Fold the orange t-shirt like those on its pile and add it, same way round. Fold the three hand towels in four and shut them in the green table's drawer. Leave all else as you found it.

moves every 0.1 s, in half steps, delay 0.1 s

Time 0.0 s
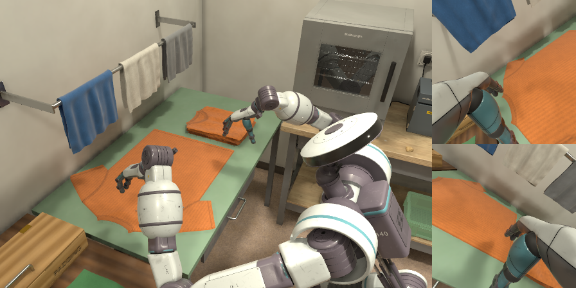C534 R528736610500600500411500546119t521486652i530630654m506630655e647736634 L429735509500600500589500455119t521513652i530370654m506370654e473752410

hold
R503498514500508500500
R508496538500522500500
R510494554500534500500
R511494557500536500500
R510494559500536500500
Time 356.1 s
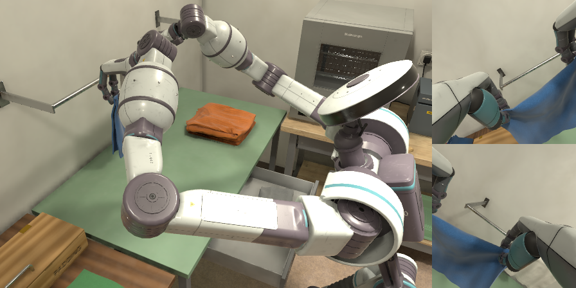C534 R437635564476597507407475527000t523550652i530570654m505567653e555657597 L421635509475596508592527472000t521457653i529438655m505439655e465636392

R476572494500478496500e505542504 L520572484498476495500e496520498
R472578495498478495500e500546500 L517576486498476495500e495526502
R471574492498476495500e499542497 L515574485498478495500e494526504
R473574493499478497500e499540497 L514572487498480495500e495526507
R475568492499480497500 L515568489498480495500e495524507
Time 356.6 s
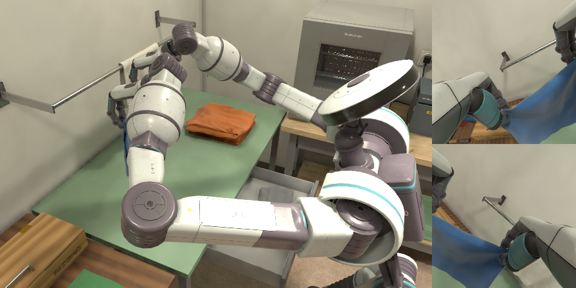C534 R431653562478598502403478510000t523550652i530570654m505567652e556668598 L425653505477597503597523490000t521457653i529438655m505439655e464643391

R478564491499482497500 L515564491498482495500e495524511
R477560492499484497500 L509562493499482497500e498508504
R475560494499484497500 L507558494499484497500e501492503
R475562494501484498500 L504560495499486497500e503482499
R475560494501486498500 L502560496500486496500e502486501
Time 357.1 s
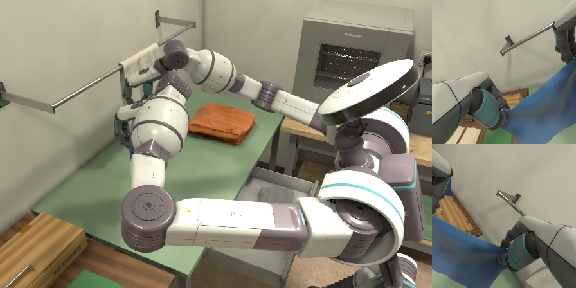C534 R424672560481598498402481492000t524550652i530570654m505567652e555676596 L429671503481598499598519507000t520457653i529438655m505439655e464646392

R472554495501486498500 L502556496500486496500e499500506
R472556495499486497500 L501554498499488497500e497512512
R472558495499488497500 L498556499501488498500e498506510
R471554496501488498500 L496554500501488498500e500494511
R472550495500488500500 L496550500499488497500e499500513
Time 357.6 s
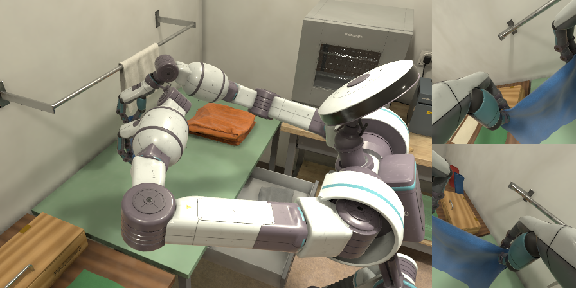C534 R417687558484599496403484480000t524550652i530570654m506566652e551683592 L429687502483599497597517519000t520457653i529438655m505439655e463646393

R474548495500488500500 L496548500499490497500e496518514
R473550497501490498500 L495550502501490498500e495526511
R472548495501490498500 L493548501501490498500e496524509
R472544495502490501500 L490544502501492498500e497520512
R476544496500490500500 L493544501501492498500e497520512
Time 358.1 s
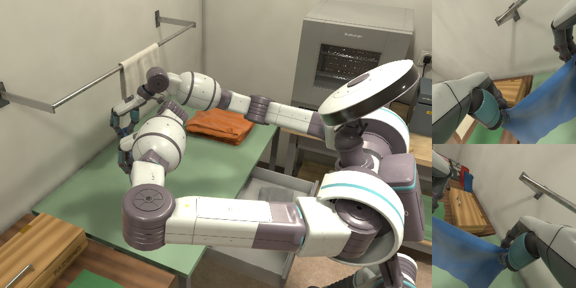C534 R410699557486599495405485471000t524550652i530570654m506566652e547687587 L427699502485599496595515527000t520457653i529438655m505439655e463650397

R477544497501492498500 L494542504501492498500
R477538499501492498500 L492540503500494500500
R477536497500492500500 L492536503500494500500
R486522498502496501500 L496522500
hold
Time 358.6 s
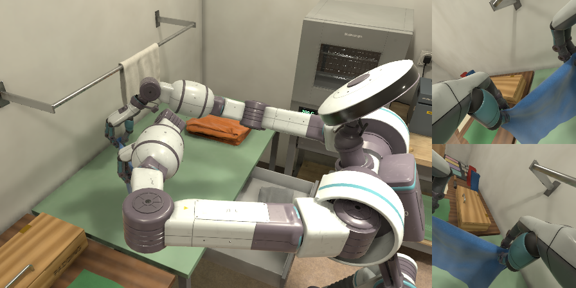C534 R404710556487599494408486463000t524550652i530570654m506566652e542690581 L425710503487599495593514533000t520457653i529438655m505439655e462655400

hold
hold
L500500500
hold
L497502501
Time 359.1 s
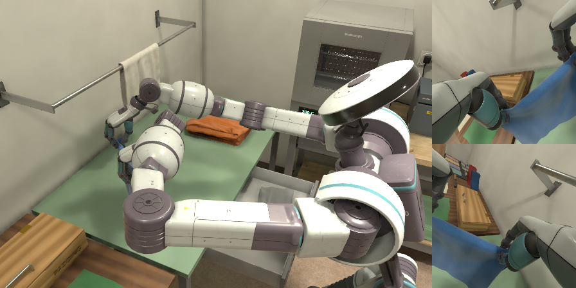C534 R404711556487599495408486463000t524550652i530570654m506566652e541691581 L425711503487599495593514534000t520457653i529438655m505439655e462656400

L497502501
hold
hold
hold
hold
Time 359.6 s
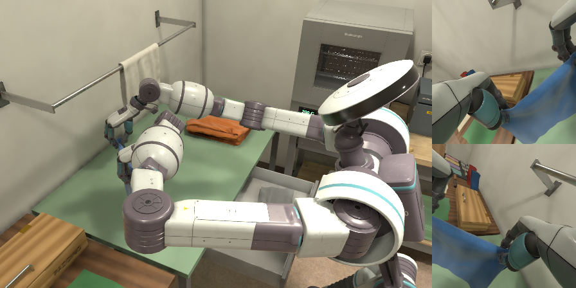C534 R404711556487599495408486463000t524550652i530570654m506566652e541691581 L425711503487599495593514534000t520457653i529438655m505439655e462656400

hold
hold
hold
hold
hold
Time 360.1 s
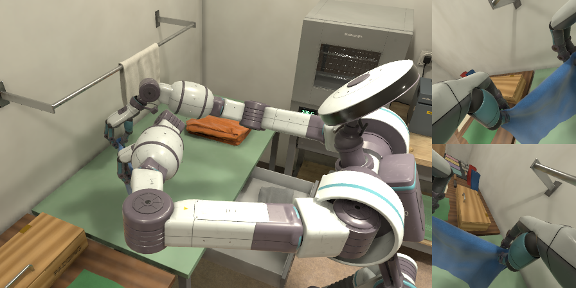C534 R404711556487599495408486463000t524550652i530570654m506566652e541691581 L425711503487599495593514534000t520457653i529438655m505439655e462656400

hold
hold
hold
hold
hold
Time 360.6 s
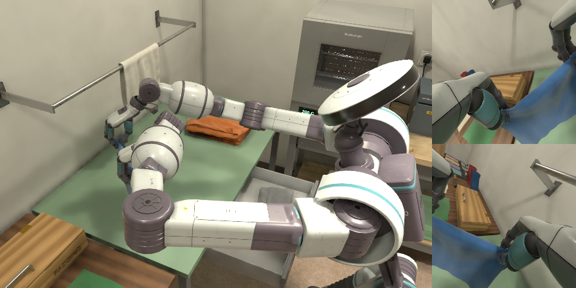C534 R404711556487599495408486463000t524550652i530570654m506566652e541691581 L425711503487599495593514534000t520457653i529438655m505439655e462656400

hold
hold
hold
hold
hold
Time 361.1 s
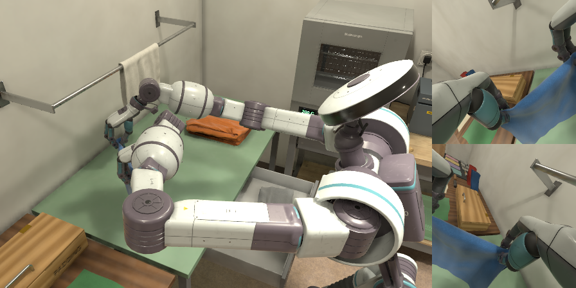C534 R404711556487599495408486463000t524550652i530570654m506566652e541691581 L425711503487599495593514534000t520457653i529438655m505439655e462656400

hold
hold
hold
hold
hold
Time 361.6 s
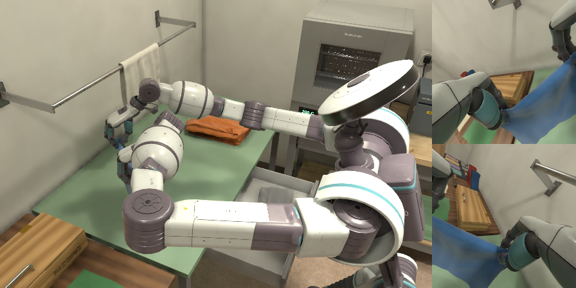C534 R404711556487599495408486463000t524550652i530570654m506566652e541691581 L425711503487599495593514534000t520457653i529438655m505439655e462656400

hold
hold
hold
hold
R507512503 L507512503
R515526506 L515526506
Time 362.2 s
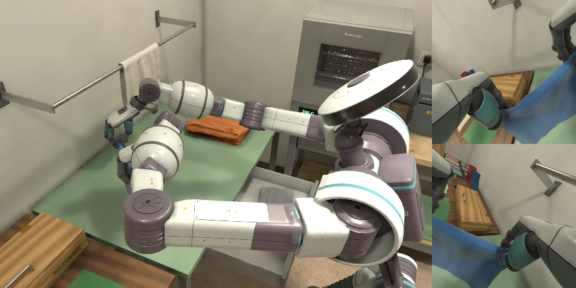C534 R404711556487599495408486463000t524550652i530570654m506566652e541691581 L425711503487599495593514534000t520457653i529438655m505439655e462656400

R522538509 L522538509
R526540511 L526538511e499514513
R531542513497500501500 L531542513e499514517
R536542513 L537540516
R542538518 L542542518499500502500e500512526
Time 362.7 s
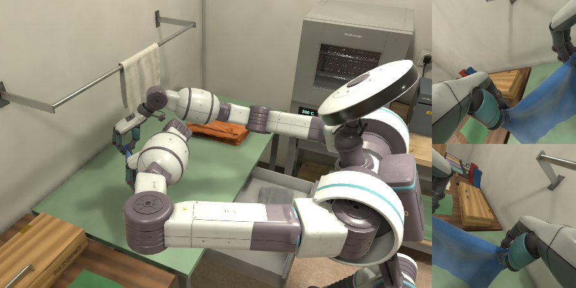C534 R410721559486599494408485463000t524550652i530570654m506566652e548698585 L432721506487599495593514534000t520457653i529438655m505439655e462660403

R550538519 L548538520e501484533
R557538524499498502500 L557536524e503462545
R564536527 L565534526499500502500e505452554
R569538527497500501500 L569536527e507454560
R571538528 L569534527e511456566
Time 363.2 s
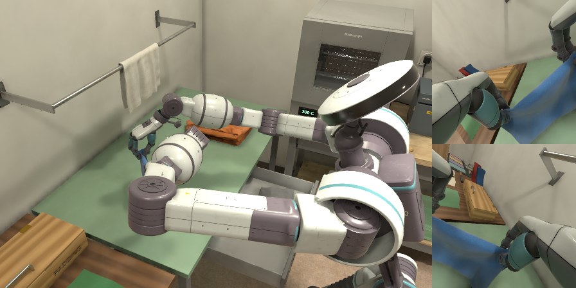C534 R425731564485599494409484463000t524550652i530570654m506566652e563706593 L446732512484599495593516533000t520457653i529438655m505439655e462656413

R568542529499500502500 L568538524498498499500e510480563
R566544528 L567544526497498501500e512494570
R565550526 L565550526e513498571
R563550527497500501500 L563548527e514508565
R563552527 L563550527499500502500e513528557
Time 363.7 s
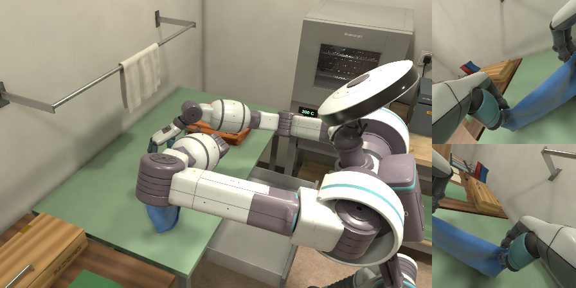C534 R443743572483598494409482463000t524550652i530570654m506566652e583713601 L464743519483598494592518534000t520457653i529438655m505439655e465650430

R562554524 L562554524e511540555
R556552522 L558552522e514542554
R553552523499498502500 L554550521e514542549
R550548521 L550548521499500502500e516540548
R549552518 L547550518e517542546
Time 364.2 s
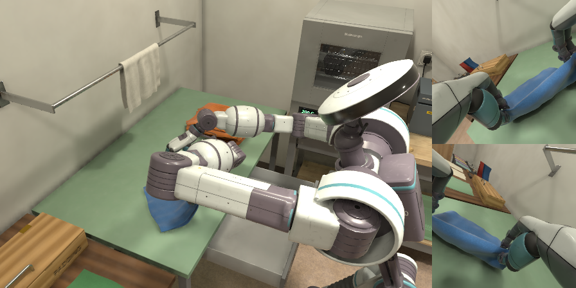C534 R457755577482598493409480463000t524550652i530570654m506566652e601717605 L478755525482598494592519534000t520457653i529438655m505439655e469659445

R542544518498500499500 L544544519
R540544517498500499500 L541542515
R535540515e539500506 L536540513500500500500
R531536513 L531536513
R527532509 L528532512499500502500
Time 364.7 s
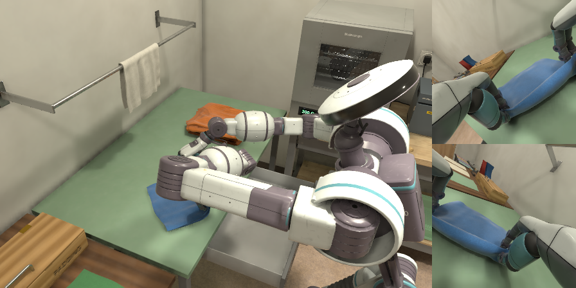C534 R469768582481598492409480463000t524550652i530570654m506566652e613719606 L490768530481598493592520534000t520457653i529438655m505439655e473670455

R523528508499500502500 L522526509
R515516506 L514516504
hold
hold
hold
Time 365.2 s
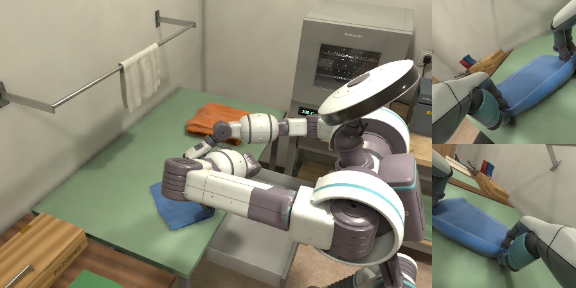C534 R473773584480598492409479463000t524550652i530570654m506566652e618719607 L494773531480598493592521534000t520457653i529438655m505439655e475675459

hold
hold
hold
L502498501
hold
hold
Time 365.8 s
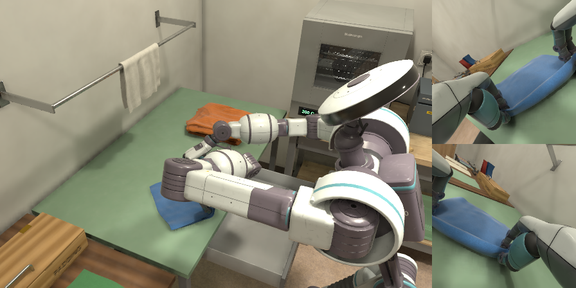C534 R473773584481598492409479463000t524550652i530570654m506566652e618719607 L494773531481598493592521534000t520457653i529438655m505439655e475675459

hold
R502500501501500498500t500519492i499487494m501499499 L502500501501500498500t504474490i500515493m501506496
Rt498497499i499505499m500515502 L504500502t502496498i501493501m501486501e501494503
R506502502502500496500t497471502i500523501m500529503 L506502502501500498500t501523501i501468502m500468502
R507502503t498462502i500529501m500534502 L507502503502500496500t501533501i501462500m501465501
R509502504502500496500t499466500i500528500 L509502504t501532500i501467498m501475498
